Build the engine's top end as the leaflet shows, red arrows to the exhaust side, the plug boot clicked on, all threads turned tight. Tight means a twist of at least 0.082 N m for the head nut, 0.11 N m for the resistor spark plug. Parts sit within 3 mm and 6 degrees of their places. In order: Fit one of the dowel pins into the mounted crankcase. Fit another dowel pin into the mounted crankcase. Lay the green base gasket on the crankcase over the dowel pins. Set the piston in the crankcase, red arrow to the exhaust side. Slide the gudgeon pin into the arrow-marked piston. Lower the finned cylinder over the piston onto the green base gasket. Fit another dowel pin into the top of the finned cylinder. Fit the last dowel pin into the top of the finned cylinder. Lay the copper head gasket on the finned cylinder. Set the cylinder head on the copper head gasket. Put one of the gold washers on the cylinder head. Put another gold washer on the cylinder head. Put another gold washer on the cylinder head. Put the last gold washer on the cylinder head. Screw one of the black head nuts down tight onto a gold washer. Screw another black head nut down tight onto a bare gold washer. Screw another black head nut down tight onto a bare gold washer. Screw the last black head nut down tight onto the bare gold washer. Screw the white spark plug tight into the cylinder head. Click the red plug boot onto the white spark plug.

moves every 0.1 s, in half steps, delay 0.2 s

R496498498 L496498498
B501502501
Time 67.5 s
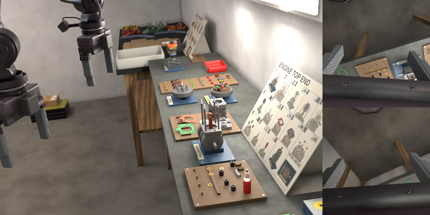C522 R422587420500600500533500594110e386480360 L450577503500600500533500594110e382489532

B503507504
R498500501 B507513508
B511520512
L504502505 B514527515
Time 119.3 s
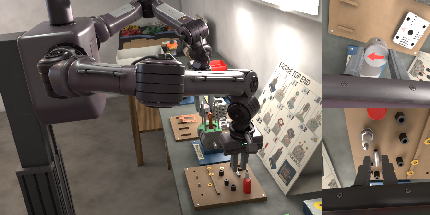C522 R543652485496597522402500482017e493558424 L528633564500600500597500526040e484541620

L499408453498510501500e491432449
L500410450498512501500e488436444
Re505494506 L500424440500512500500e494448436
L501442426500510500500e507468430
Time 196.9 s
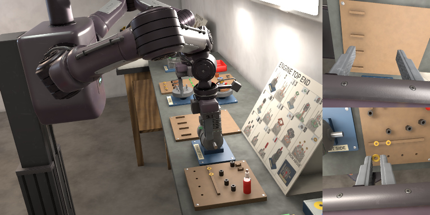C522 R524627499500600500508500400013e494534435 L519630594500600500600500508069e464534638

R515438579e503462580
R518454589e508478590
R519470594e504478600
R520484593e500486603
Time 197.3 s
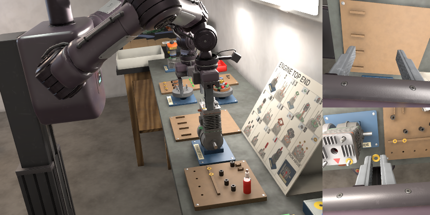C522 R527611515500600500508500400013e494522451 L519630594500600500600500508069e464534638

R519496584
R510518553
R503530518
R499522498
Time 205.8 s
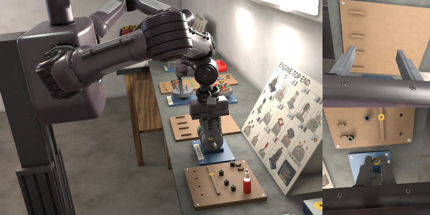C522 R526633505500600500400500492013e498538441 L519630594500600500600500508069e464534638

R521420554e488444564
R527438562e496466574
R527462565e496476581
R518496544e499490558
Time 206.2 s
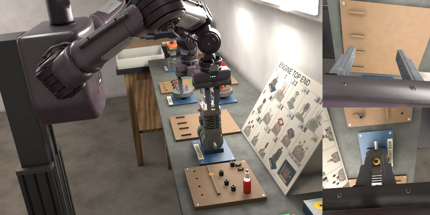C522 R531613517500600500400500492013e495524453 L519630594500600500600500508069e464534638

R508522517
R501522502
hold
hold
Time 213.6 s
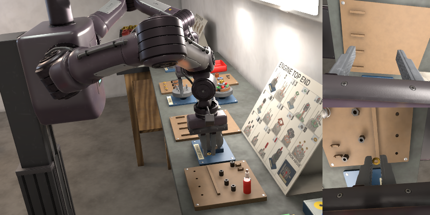C522 R523640496501600500400501492013e495540433 L519630594500600500600500508069e464534638

R498410557e500456546
R496412558e492444556
R497416562e489444561
R498432577e491452574
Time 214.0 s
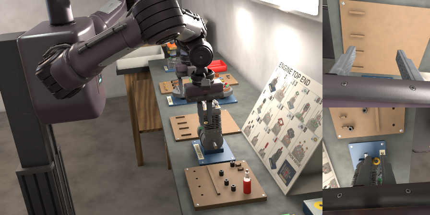C522 R523620509500600500400500492013e495530442 L519630594500600500600500508069e464534638

R499452588e495462589
R499478591e502482592
R500500586
R498520554
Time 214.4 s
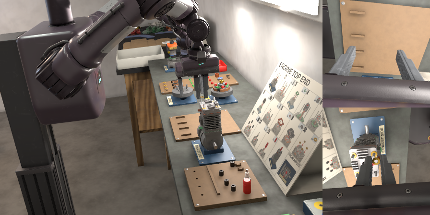C522 R523607527500600500400500492013e493518458 L519630594500600500600500508069e464534638

R497532520
R497524500
hold
hold
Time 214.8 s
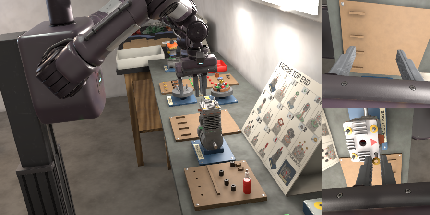C522 R523612538500600500400500492013e495520470 L519630594500600500600500508069e464534638

R497498500
hold
hold
R499500496
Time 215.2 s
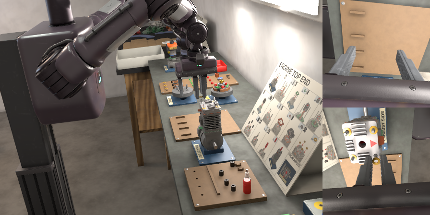C522 R523612538500600500400500492013e495521470 L519630594500600500600500508069e464534638

R500504497500498500500
R499506498
R499508498
R498508497
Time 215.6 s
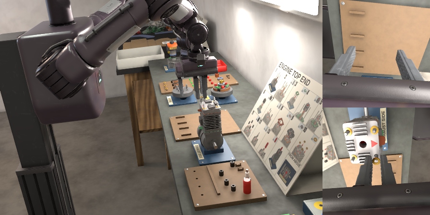C522 R523613538500600500400500491013e496521470 L519630594500600500600500508069e464534638

R498508497
R498506497
hold
hold
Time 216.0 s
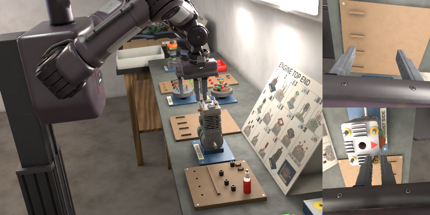C522 R523615538500600500400500491013e496522470 L519630594500600500600500508069e464534638

hold
R499500498
R499502498500500500510
R499502498500500500505
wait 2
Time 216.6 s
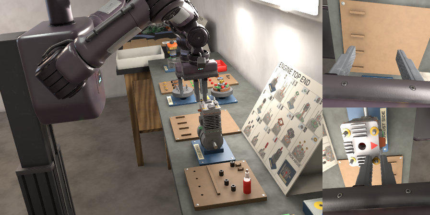C522 R523616538500600500400500491013e496523471 L519630594500600500600500508069e464534638

hold
hold
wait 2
R500474490500498500500
R506454478500490500503
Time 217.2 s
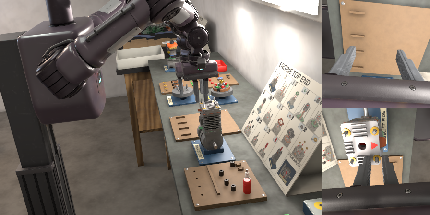C522 R523616538500600500400500491018e496523471 L519630594500600500600500508069e464534638

R521466449500474500500
R535490418500458500500e486482452
R543500402500450500500e484484447
R544502399500448500500e484488449
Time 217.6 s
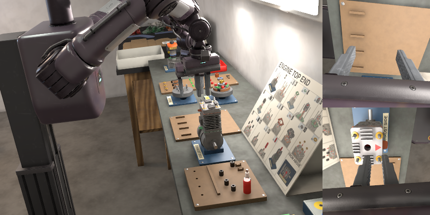C522 R526610533500600500402500481018e494519466 L519630594500600500600500508069e464534638

R543510402500444500500e489496456
R539524410500440500500e503518455
R531554431500436500500e521544461
R520584454499434498500e531560474
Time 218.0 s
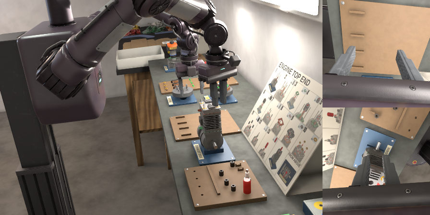C522 R536611511500600500417500444021e490516454 L519630594500600500600500508069e464534638

R509602476499438498500e534566489
R500604493500446500500e536572498
R497598500500452500500e533574500
R497590500500460497500e526566505
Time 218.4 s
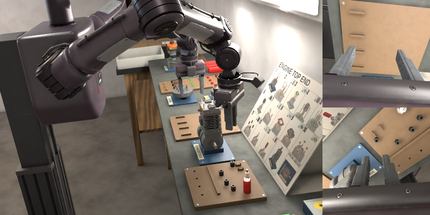C522 R541628500500600500452500412021e496528447 L519630594500600500600500508069e464534638

R497570500500474497500
R496548498
R499524498500498500500
R499506498
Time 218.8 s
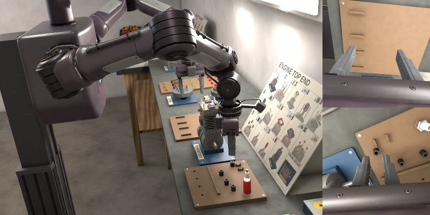C522 R541647500500600500480500402021e501541448 L519630594500600500600500508069e464534638

hold
hold
R496512498
R494526499e506528498
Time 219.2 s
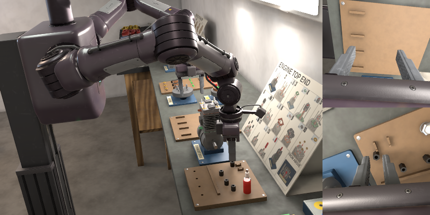C522 R541651500500600500481500402021e502543448 L519630594500600500600500508069e464534638

R496526498e506530498
R499516498e504524499
R497508500
hold
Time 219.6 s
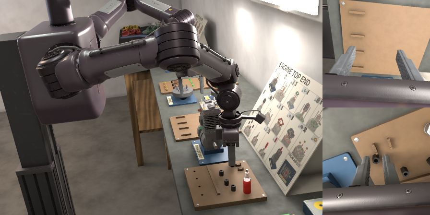C522 R541655500500600500481500402021e503547448 L519630594500600500600500508069e464534638

hold
R499498498502500499479
hold
hold
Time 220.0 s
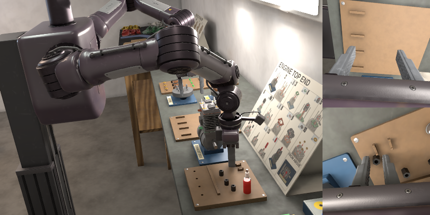C522 R540656500500600500481500402021e503548448 L519630594500600500600500508069e464534638

hold
hold
hold
hold
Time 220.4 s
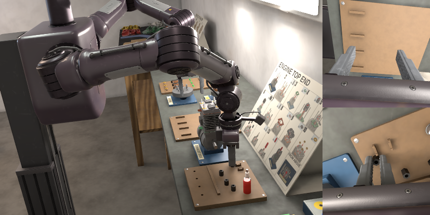C522 R541656500500600500481500402011e503548447 L519630594500600500600500508069e464534638

hold
R497476500500498500500
R496452501500488500500
R492438506500460500500
R488436511500432500500
R487434515498416501500
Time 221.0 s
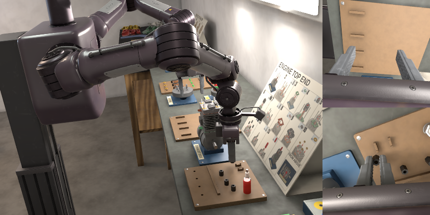C522 R541651500501600500485500401011e502545446 L519630594500600500600500508069e464534638

R487434515498410501500e486442521
R487434515500410500500e482442519
R487434515500410500500e481448517
R487436515500408500500e477448520
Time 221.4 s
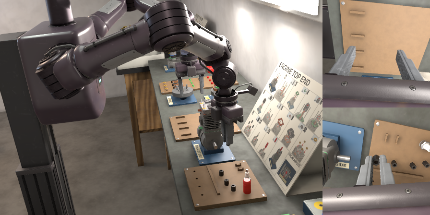C522 R538637504500600500543500410011e499534449 L519630594500600500600500508069e464534638

R487436515500408500500
R485438517500408500500
R483440521500408500500
R479446529500408500500
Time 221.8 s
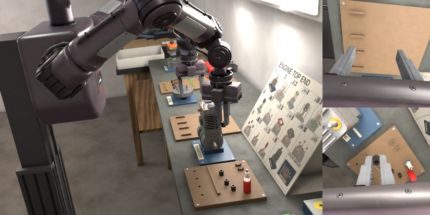C522 R536623507501600500591499459011e493521452 L519630594500600500600500508069e464534638

R474454535498410501500
R470464540498410501500
R467470545500410500500
R467476545501414502500e477472540
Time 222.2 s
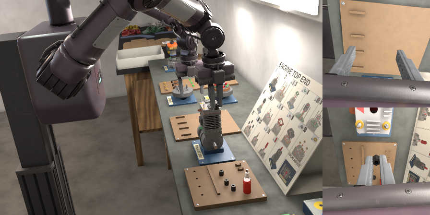C522 R532611514501600500596500528011e487512457 L519630594500600500600500508069e464534638

R469486541501422502500
R479508526500450500500
R490526510500478500500
R497522500
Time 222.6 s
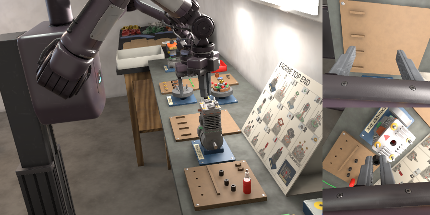C522 R525606524500600500559500581011e482505465 L519630594500600500600500508069e464534638

R500508497
R498500497502500499500
hold
hold
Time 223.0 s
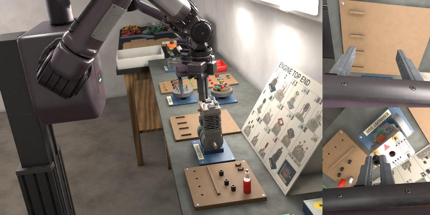C522 R524610526500600500551500586011e484507467 L519630594500600500600500508069e464534637

R499502498
R500508497
R500512497
R498510497
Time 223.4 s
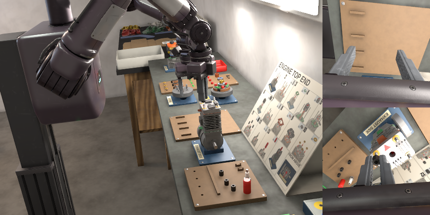C522 R524610526500600500551500586011e484507467 L519630594500600500600500508069e464534638

R496506498
hold
hold
hold
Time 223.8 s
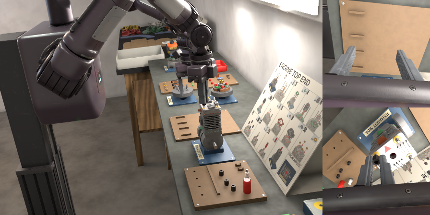C522 R524612526500600500551500586011e485508467 L519630594500600500600500508069e464534638

R499504498
R499510498500508500500
R498510497500546500500
R498504497500584500500
R497500500500602500500
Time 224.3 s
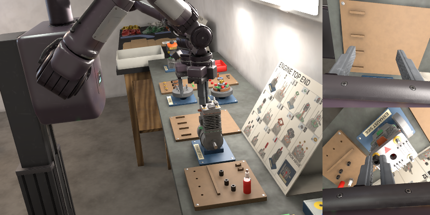C522 R524614526500600500553500585011e485508467 L519630594500600500600500508069e464534638

R497498500502604499500
R497498500502604499500
R497498500502606499500
R497498500502606499500e517524492
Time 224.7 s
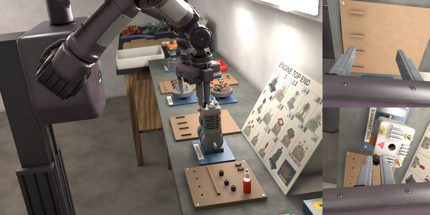C522 R524614526500600500596500530011e490513464 L519630594500600500600500508069e464534638

R499498498502604499500
R499498498502604499500
R499498498502606499500
R499498498502606499500e514522495
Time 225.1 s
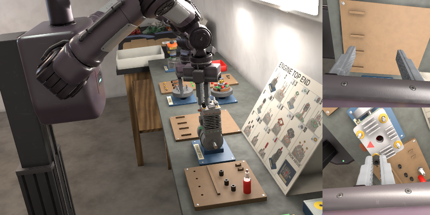C522 R524614526500600500588500452011e493519461 L519630594500600500600500508069e464534638

R499498498502604499500
R499498498502604499500e504506502
R499498498500606500500
R499498498500606500500e499500506
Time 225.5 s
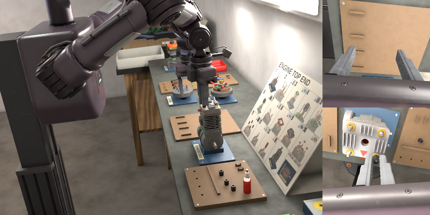C522 R524614526500600500526500403011e497524459 L519630594500600500600500508069e464534638

R499498498502606499500e500498503
R499498498502604499500e499496506
R499498498500604500500e501500504
R499498498500606500500e499498506
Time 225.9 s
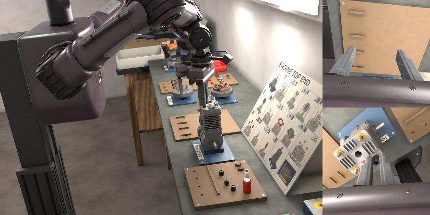C522 R524614526500600500448500415011e496524459 L519630594500600500600500508069e464534638

R499498498500606500500e501502502
R498498497500604500500e498498504
R498498497500604500500
R498498497500606500500e502502503
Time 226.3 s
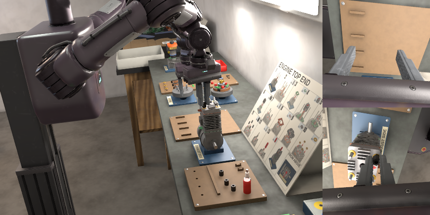C522 R524614526500600500402500479011e496524459 L519630594500600500600500508069e464534638

R498498497500606500500e501498504
R498498497500604500500e502504503
R498498497500598500510e501500504
R498498497500560500507
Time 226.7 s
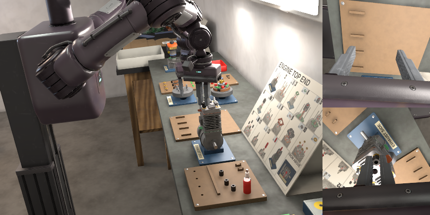C522 R524614526500600500417500555011e496524459 L519630594500600500600500508069e464534638

R498498497500520500500
R498498497500504500500
hold
hold
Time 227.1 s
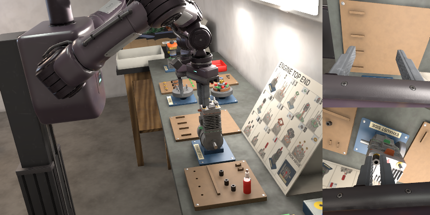C522 R524614526500600500451500587015e496524459 L519630594500600500600500508069e464534638

hold
hold
R497498500500454500500
R497498500500410500500e488480511
R498498497500396500500
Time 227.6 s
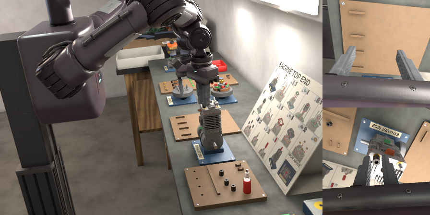C522 R524614526500600500447500585018e496524459 L519630594500600500600500508069e464534638

R498498497500396500500
R496500498500394500500e485476514
R498500497502394499500
R499498498500396500500
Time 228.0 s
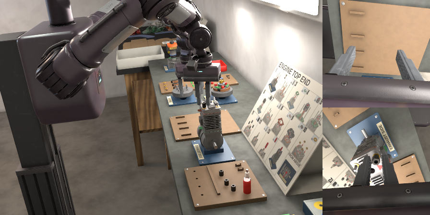C522 R524614526500600500402500522018e494519461 L519630594500600500600500508069e464534638

R498498497500396500500e483476521
R499498498500394500500
R498498497502394499500
R498500497500396500500e482480519
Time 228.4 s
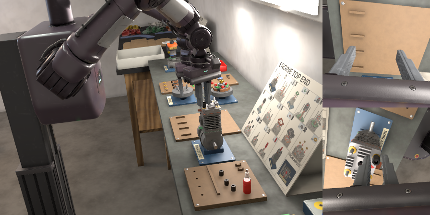C522 R524614526500600500417500445018e490513464 L519630594500600500600500508069e464534638

R498498497500396500500
R497498500500394500500e491492512
R499498498502394499500e502502503
R498500497500396500500e504502502
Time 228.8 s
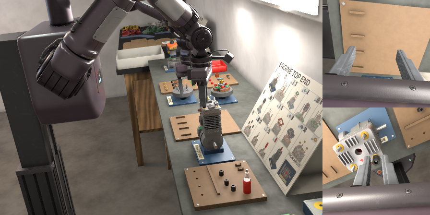C522 R524614526500600500482500402018e485508468 L519630594500600500600500508069e464534638

R498500497500396500500e502502503
R499498498500396500500e502504503
R499498498500394500500e502502503
R498498497500394500500e504502502
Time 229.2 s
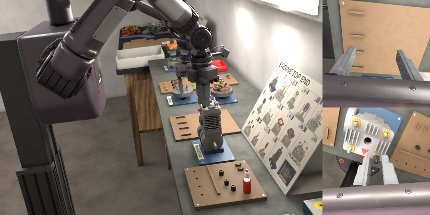C522 R524614526500600500558500419018e485508468 L519630594500600500600500508069e464534638

R498500497500394500500e504504502
R498500497500396500500
R499498498500396500500e501502504
R497498500500394500500e508508497
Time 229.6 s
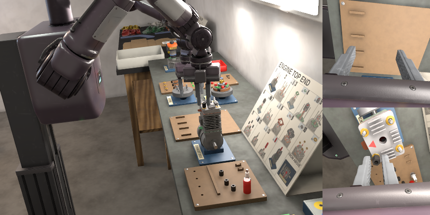C522 R524614526500600500599500486018e485508468 L519630594500600500600500508069e464534638

R498500497500394500500e504502502
R498498497500396500500e501500504
R499498498500402500500
R499498498500438500500
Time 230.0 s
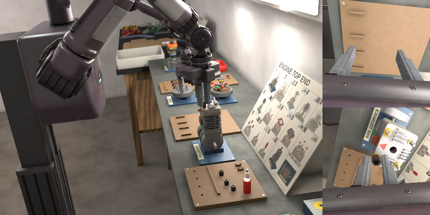C522 R524614526500600500579500562018e485508468 L519630594500600500600500508069e464534638

hold
hold
R498500497500500500482
hold
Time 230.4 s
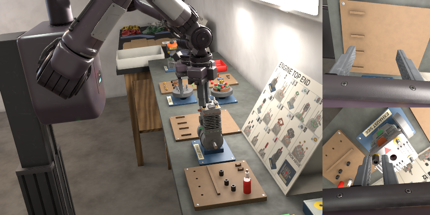C522 R524614526500600500551500586018e484507469 L519630594500600500600500508069e464534638

hold
hold
hold
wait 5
R499498498500508500500
